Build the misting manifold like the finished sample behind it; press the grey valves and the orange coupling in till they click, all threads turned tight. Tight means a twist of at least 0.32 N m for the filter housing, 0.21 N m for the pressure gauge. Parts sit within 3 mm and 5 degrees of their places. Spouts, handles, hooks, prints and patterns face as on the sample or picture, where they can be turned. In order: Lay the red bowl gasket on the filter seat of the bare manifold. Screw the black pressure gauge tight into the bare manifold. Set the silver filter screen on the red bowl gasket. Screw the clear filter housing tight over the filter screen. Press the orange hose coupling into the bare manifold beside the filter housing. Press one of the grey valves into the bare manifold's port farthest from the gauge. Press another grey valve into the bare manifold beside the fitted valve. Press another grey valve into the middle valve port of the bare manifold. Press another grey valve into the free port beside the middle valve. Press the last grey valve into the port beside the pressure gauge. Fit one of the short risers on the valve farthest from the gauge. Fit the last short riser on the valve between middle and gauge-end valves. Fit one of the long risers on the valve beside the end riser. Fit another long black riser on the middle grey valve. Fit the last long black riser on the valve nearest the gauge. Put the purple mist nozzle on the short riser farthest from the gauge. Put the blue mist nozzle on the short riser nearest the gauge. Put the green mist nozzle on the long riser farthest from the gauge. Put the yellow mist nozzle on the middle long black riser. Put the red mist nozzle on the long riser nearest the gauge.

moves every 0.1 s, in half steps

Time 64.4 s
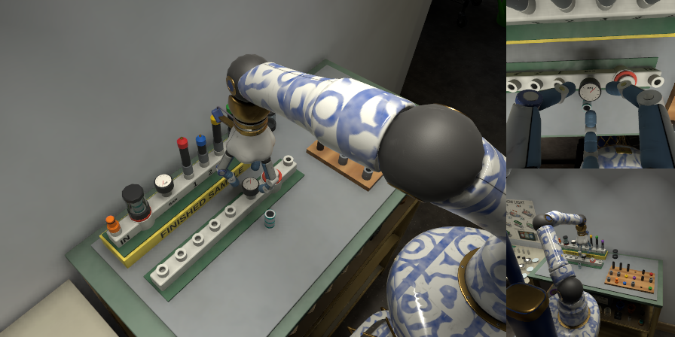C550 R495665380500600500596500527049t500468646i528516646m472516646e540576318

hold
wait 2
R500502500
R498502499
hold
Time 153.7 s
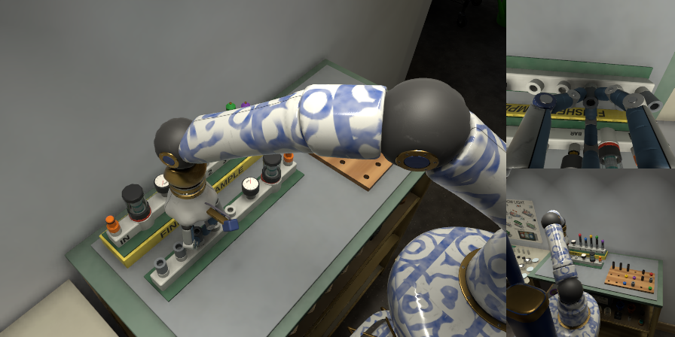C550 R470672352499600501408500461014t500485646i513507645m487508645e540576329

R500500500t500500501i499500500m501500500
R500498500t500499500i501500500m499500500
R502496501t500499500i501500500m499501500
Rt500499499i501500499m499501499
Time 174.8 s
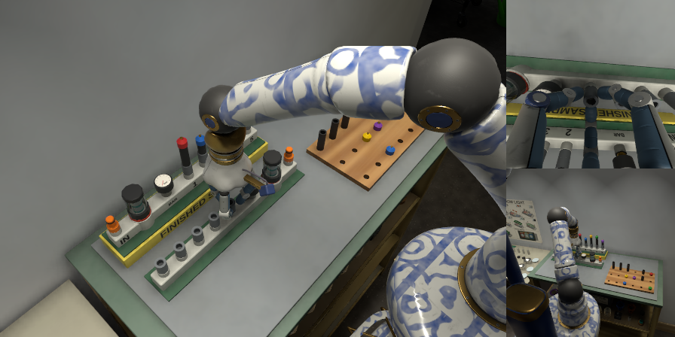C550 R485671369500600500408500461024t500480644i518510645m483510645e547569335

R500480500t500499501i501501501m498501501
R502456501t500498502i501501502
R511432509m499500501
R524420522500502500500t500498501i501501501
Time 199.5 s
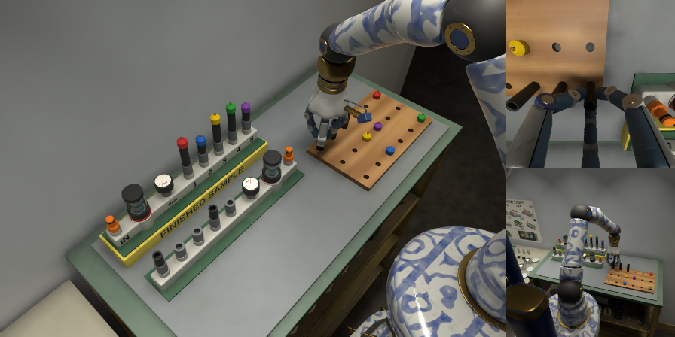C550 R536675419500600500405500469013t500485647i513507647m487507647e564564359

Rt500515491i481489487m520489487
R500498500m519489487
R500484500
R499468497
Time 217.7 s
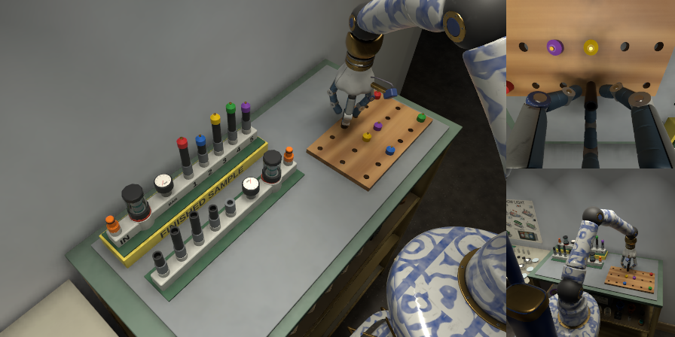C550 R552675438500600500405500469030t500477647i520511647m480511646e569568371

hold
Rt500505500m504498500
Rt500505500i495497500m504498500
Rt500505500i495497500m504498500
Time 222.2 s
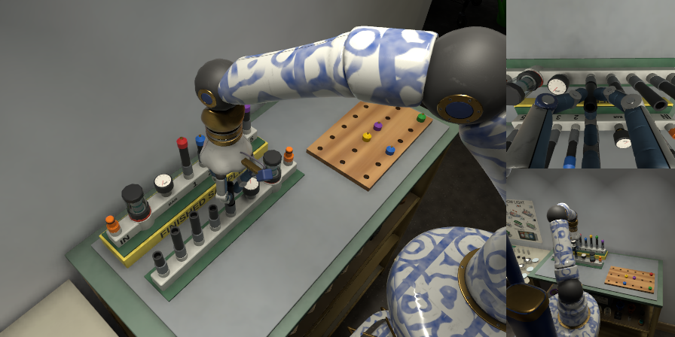C550 R485660369501600499405501469012t500487646i512506646m487507645e551565335

R500526500t500518490i477486484m522487486
R500526500t500520488i474485481m524486483
R500526500t500520489
hold
Ri475485482m524486484
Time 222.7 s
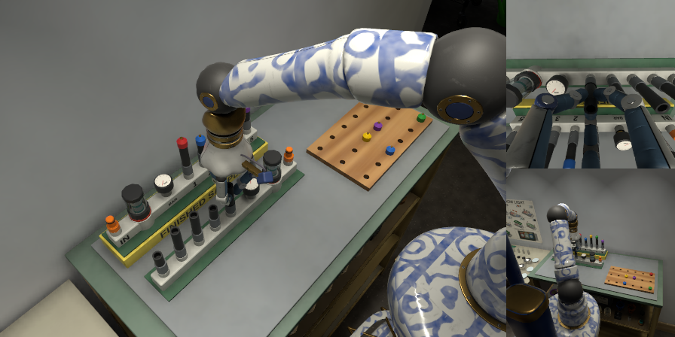C550 R485661368500600499405500469011t500487645i511506645m488507645e551566335

hold
Rt500515493i480489488m519489489
R500512500t500505498i493496497m507496497
R500502500t500499500i500500501m500500501
R500500500t500499500i501500500m499500500
R502498501t500499499i501501499m499501499
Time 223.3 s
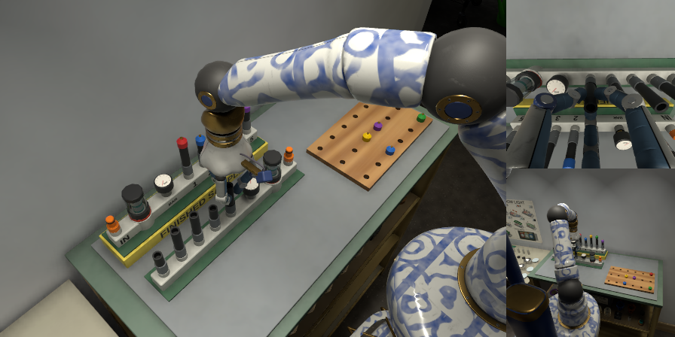C550 R485660368501600499405501469015t500485646i513507647m486508646e551566335

R502498501502500501500t500498499i501501499m499501499
Rt500495500i505503500m496503500
R500500500501500503500t500494501i507504500m494503501
Rt500495501i505503500
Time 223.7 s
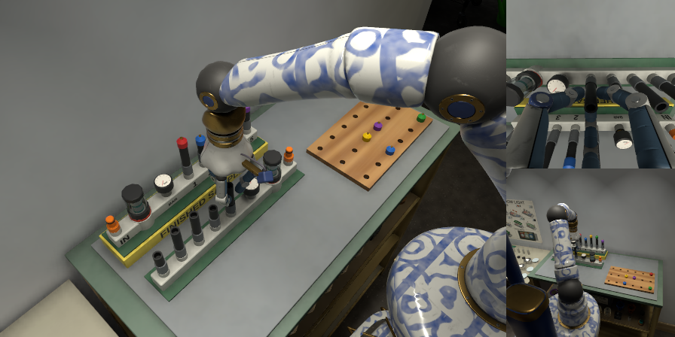C550 R485660368500600500405500469024t500481646i517510646m482511645e552565335

Rt500497501m498501501
Ri501500501
R500496500t500497501i502501501m499500501
R500478500t500498500
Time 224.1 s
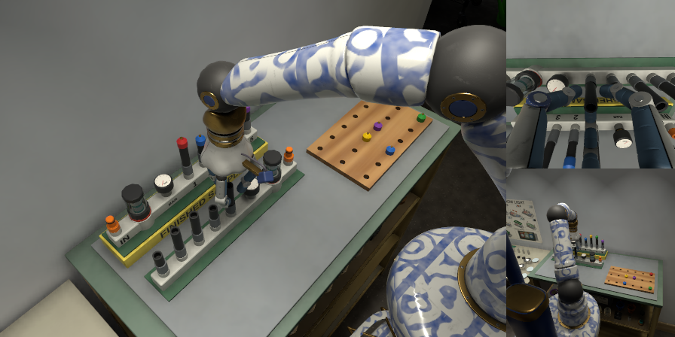C550 R485660368500600500405500469031t500477647i520512647m480512647e552565335

R504458502
R521446516
R540448531
R561472547
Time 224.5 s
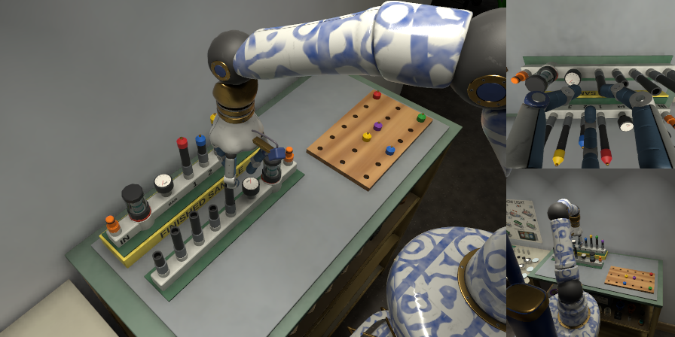C550 R491649373499600500405499469032t500476647i521512647m479512647e557561336

R578498557e535478510
R585514565
R583520564501500498500
R583522564
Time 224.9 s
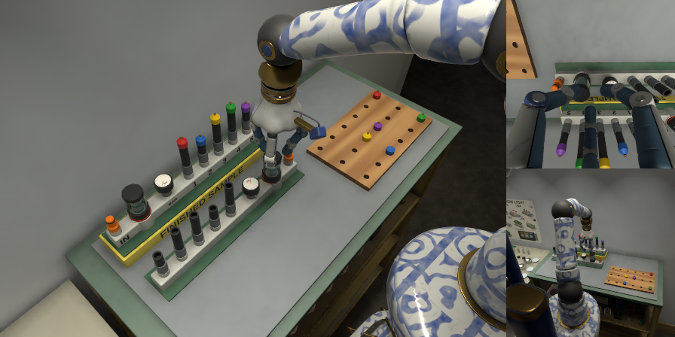C550 R507652385499600500405499469032t500476647i521512647m479512647e565556339

R584522563
R584520563
R583520564
R583522564
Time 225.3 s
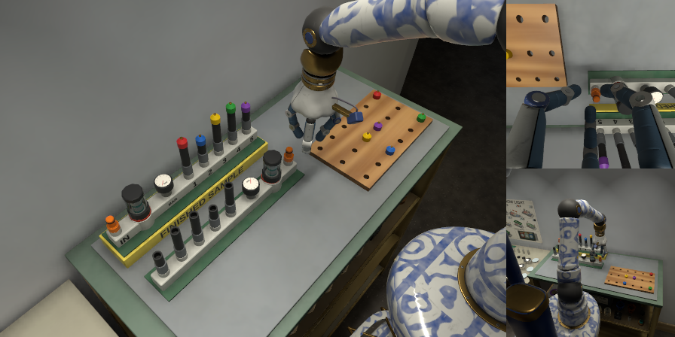C550 R527657401500600500405499469032t500476647i521512647m479512647e571555344

R584522563
R584522563
R583520562
R583520564e505508532
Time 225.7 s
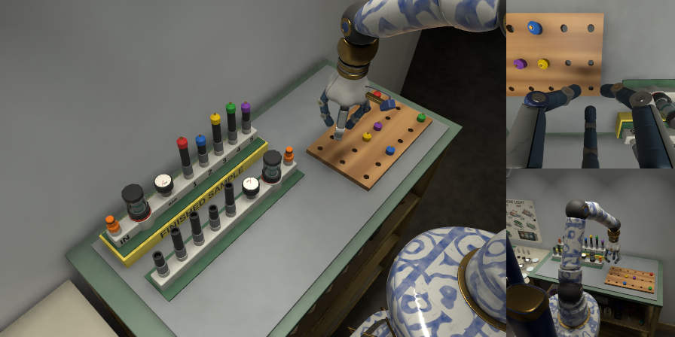C550 R543661413500600499405499469032t500476647i521512647m479512647e574555352

R585520565
R585522565
R584524563
R581532561
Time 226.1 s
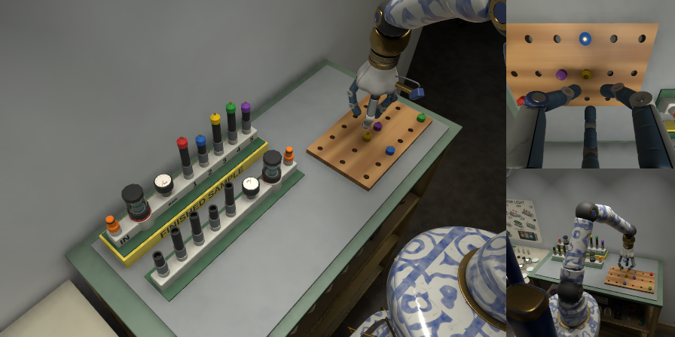C550 R561666427500600499405499469032t500476647i521512647m479512647e576558361

R574540557
R550552537
R528558520503500499500
R510550508
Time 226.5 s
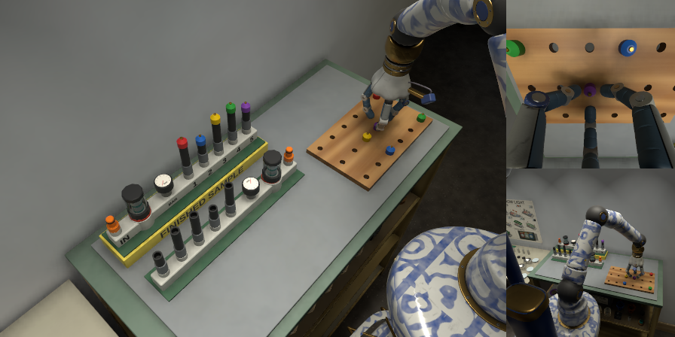C550 R573677436500600499405499469032t500476647i521512647m479512647e578564372

R502536501
R500518500
hold
hold
Rt500503500i497498500m503498500
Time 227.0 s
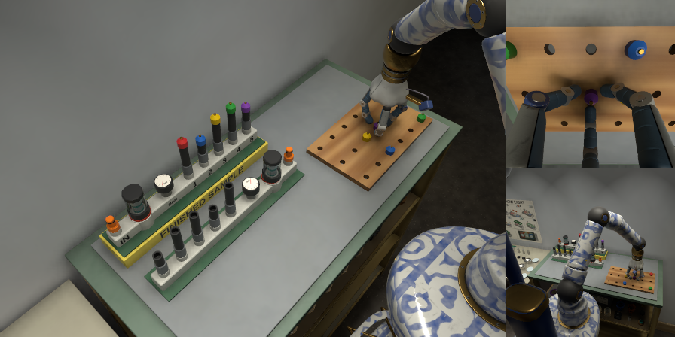C550 R573682436500600500405500469032t500476647i521512647m479512647e577566374

Rt500505500i495497500m505497500
Rm505497500
Rt500505500i495497500m506497500
Rt500505500i495497500m506497500
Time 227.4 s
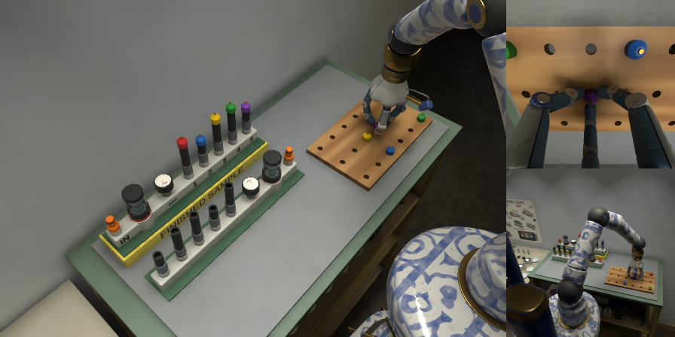C550 R573682436500600500405500469020t500482647i516509647m485508647e577566374

Rt500505500i495497500m506497500
Rt500501500i498499499m502499499
Rt500506497i491495495m510495495
Rt500512493i483490489m517490489
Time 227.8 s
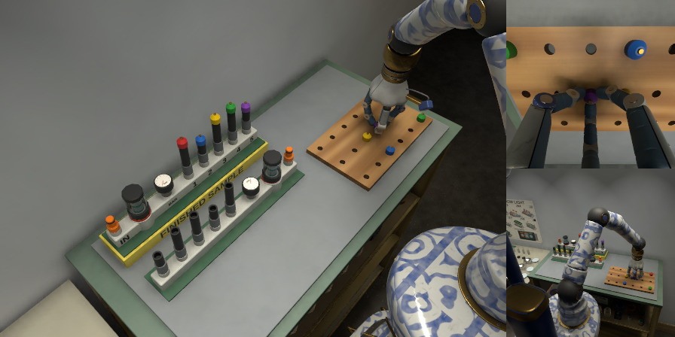C550 R573682436500600500405500469016t500484647i514508647m487507647e577566374

Rt500516491i479488486m521488486
R500498500
R500484500i480489488
R497468496
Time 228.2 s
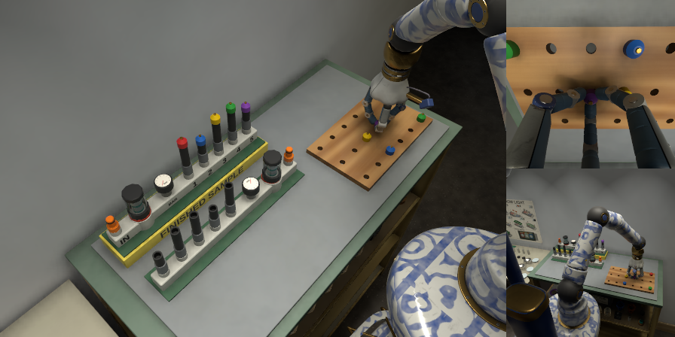C550 R573679436500600500405500469014t500485646i514508646m487507647e577566373

R485452485e497480469
R470446472
R449450451
R433462436
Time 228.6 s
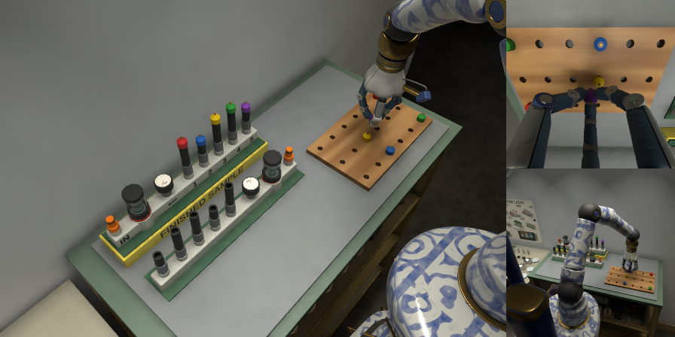C550 R565669428500600501405500469014t500485646i514508646m487507647e577560364

R423474428
R420480426
R420480426
R421480424
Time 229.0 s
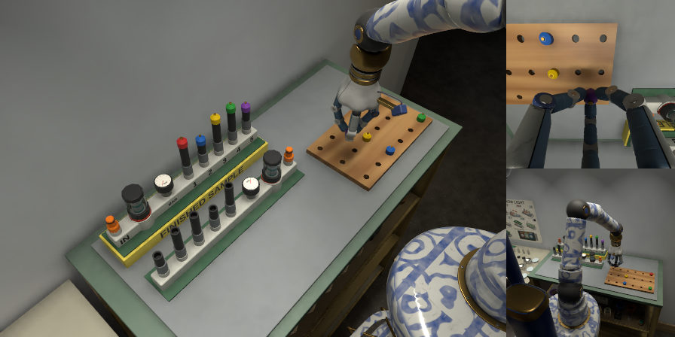C550 R550665414500600501405500469014t500485646i514508646m487507647e576555352

R422482427
R422482427e488494459
R421480424497500501500e487496461
R421480424
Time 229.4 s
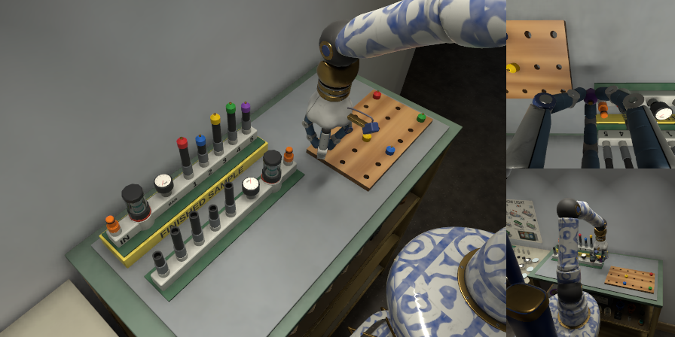C550 R530660395500600500405501469014t500485646i514508646m487507647e574553343

R422480427
R421480429i481488488
R421482424
R422482425
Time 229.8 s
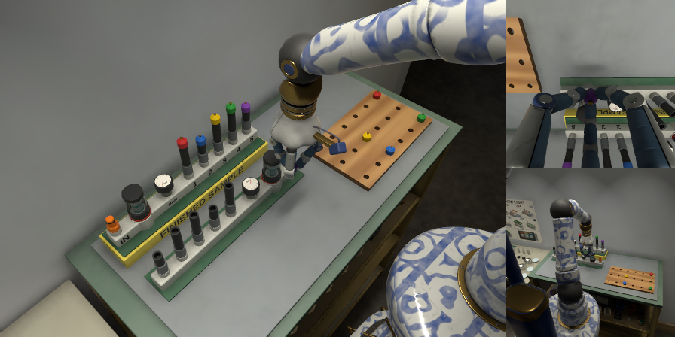C550 R515656381501600501405501469014t500485646i514508646m488507646e571553337

R422480427
R422480427
R420482426
R420482426e463518473
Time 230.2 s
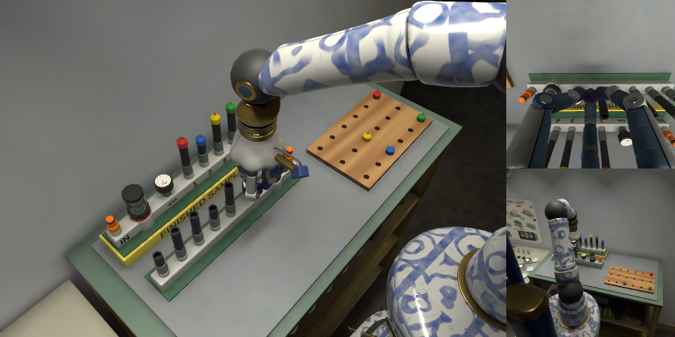C550 R496652363501600501405501469014t500485646i514508646m488507646e565556332

R419480428e458522472
R418480430e456526476
R416482433
R414482437
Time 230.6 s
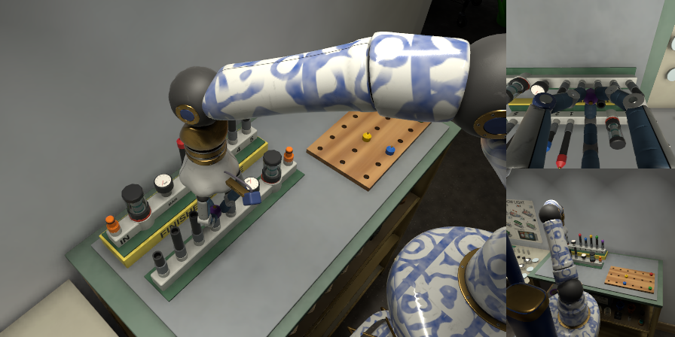C550 R480648349501600501405501469014t500485646i514508646m488507646e554562327

R410482444
R409488450
R413512459
R426538468
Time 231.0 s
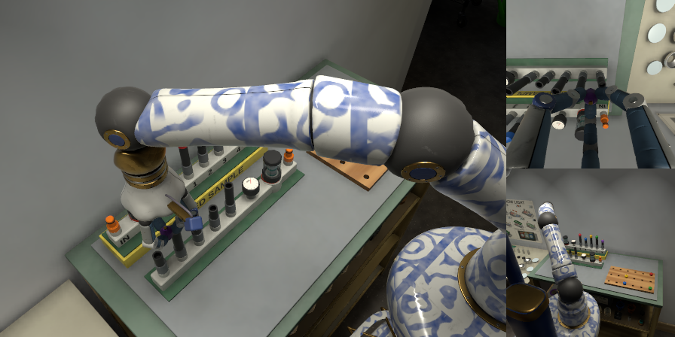C550 R459648337501600501405501469014t500485646i514508646m488507646e540576325

R455548482
R482544495
R497524501
R501508503499500502500
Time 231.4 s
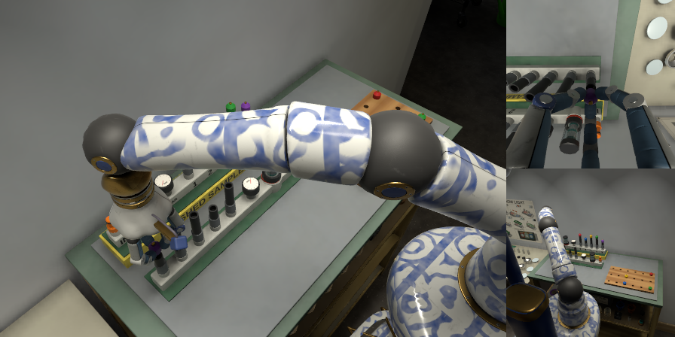C550 R455655335500600500405500469014t500485646i514508646m488507646e535583324

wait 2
R500500500
hold
Rt500518490i477485484m524486483
R499502502t500519489i476484483m525486482
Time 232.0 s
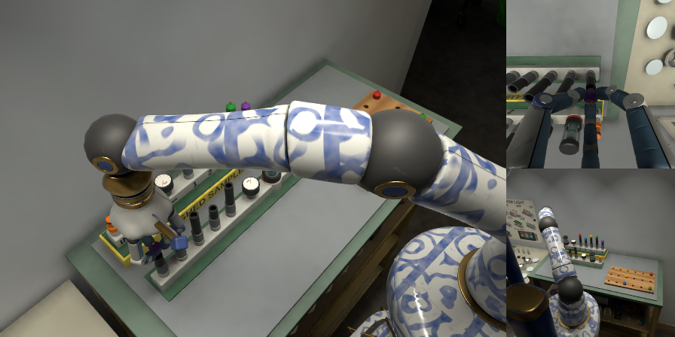C550 R455655336500600500405500469014t500485646i514508646m488507646e535583324

R497506501
R498508499t500520489
R500508500
R502510501
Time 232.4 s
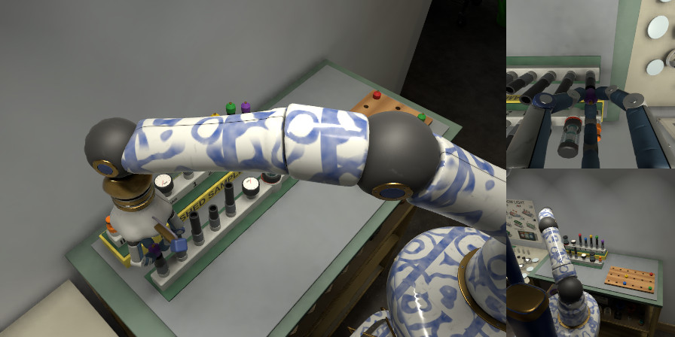C550 R454657336500600500405500469014t500485646i514507646m488507646e534584325

R500514500
R500514500
R500520500
R500530500
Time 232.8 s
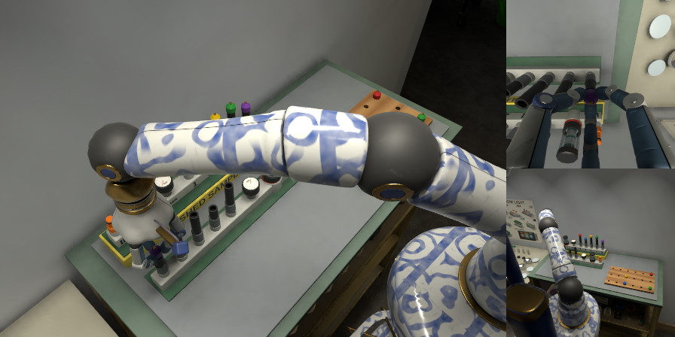C550 R454659336500600500405500469014t500485646i514507646m488507646e534584325

R500534500
R500534500t500519489i474486482m525486482
R500530500
hold
hold
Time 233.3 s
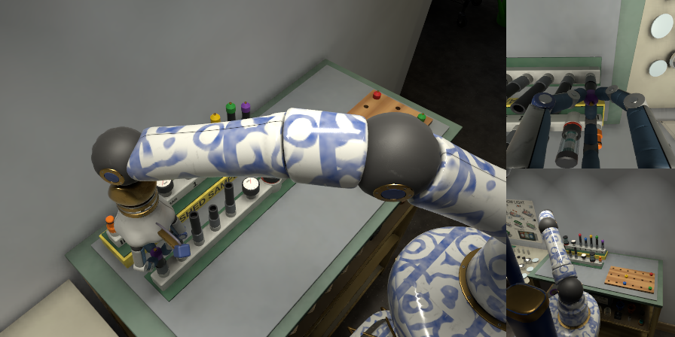C550 R455661336499600500405499469013t500485645i514508645m488507645e534584324

R498514499t500514493i480489488m519488488
R498504499t500505498i493496497m507496497
R500500500t500499500i500500501m500501500
R500500500i501501500m499501500
R500500500t500499500i501501500
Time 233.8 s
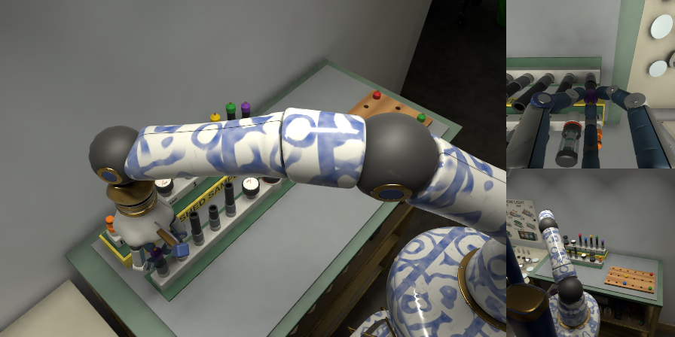C550 R454660336500600500405500469018t500483645i516509646m486508646e534584325

Rt500498499i501501499m499501499
Rt500495500i504502500m495503500
Rt500493500i505503500m492504500
Rt500495502
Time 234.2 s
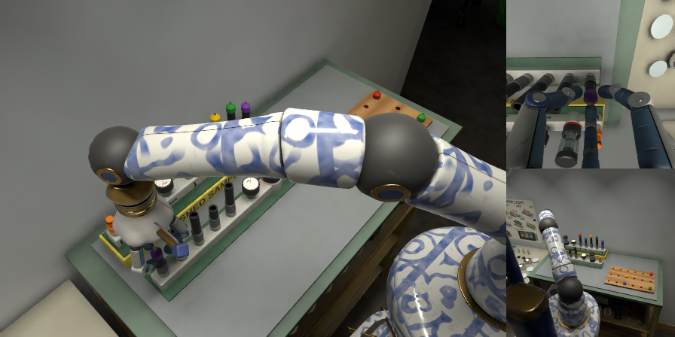C550 R454661336500600500405500469029t500477645i519511646m481511646e534584325

R500496500t500498501m496502500
R500478500m499501501
R504456502
R520438513
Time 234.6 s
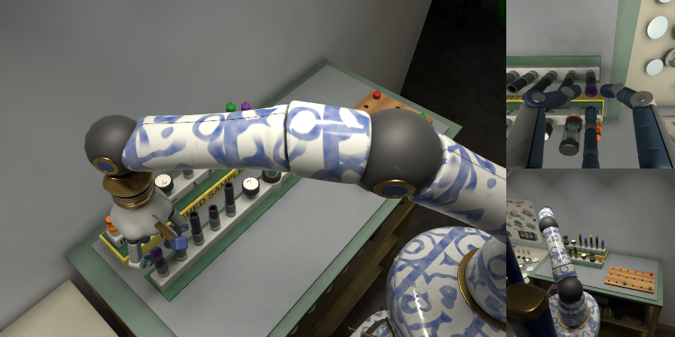C550 R455654336500600500405500469032t500476646i521512646m479513647e535583325

R538432526e536452501
R565452540t500499500e552436501
R581482552
R589502558
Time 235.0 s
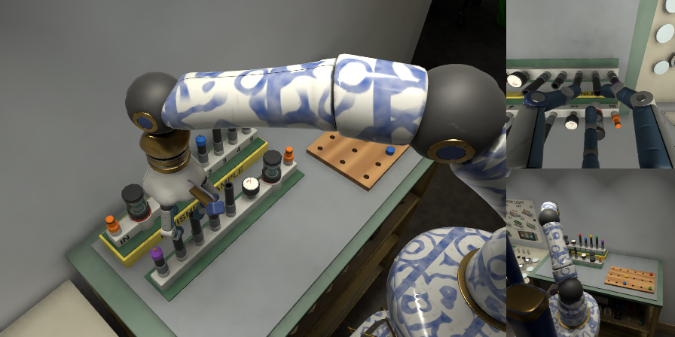C550 R470646346499600500405499469033t500476646i521512646m479513647e546570326

R591512559
R591516559
R591516559
R592514560
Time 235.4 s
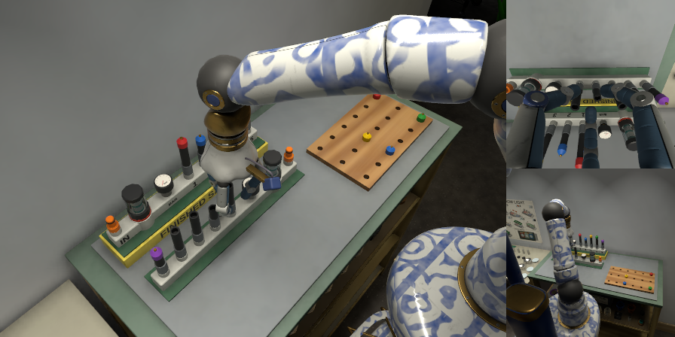C550 R487649357499600500405499469033t500475646i521512646m479513647e559559330

R591514559
R589514558
R589514558
R591514559
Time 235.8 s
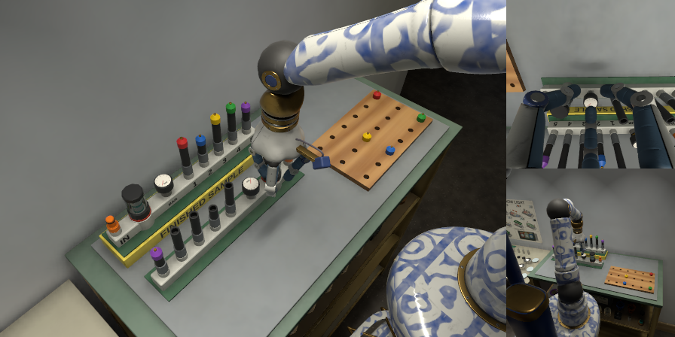C550 R509653371499600500405499469033t500475646i521512646m479513647e570553334

R591516559e535484508
R591516559
R589514558
R591514559
